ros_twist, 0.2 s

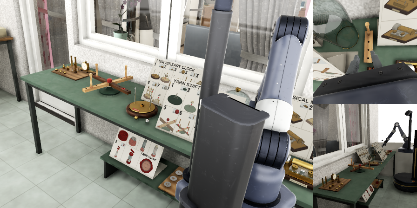R 491 269 914, 50 31 -81, 53 -85 0, 36. Base. Camera -642 -304 1529, 58 69 -44, 78 -62 6

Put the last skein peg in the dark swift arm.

twist: {linear: {x: 0.233, y: 0.072, z: -0.110}, angular: {x: -0.01, y: -0.01, z: -0.13}}
gripper: {position: 0.036}
cmd_vel: {linear: {x: 0.000, y: 0.000}, angular: {z: 0.00}}
